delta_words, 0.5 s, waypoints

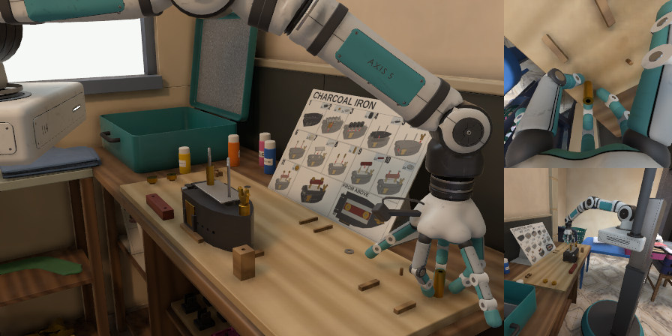R 291 389 656, 0 100 0, 86 0 51, 30, tips 0 -23 147, 112 -36 129, 13 19 146, -14 19 147, -113 -36 129. Base. Camera 428, 0 29 96, 100 1 0

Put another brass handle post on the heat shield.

R near 1 tipaway 0 close 11t500505500i500500500m497496500r503495500l501500500 B500500500
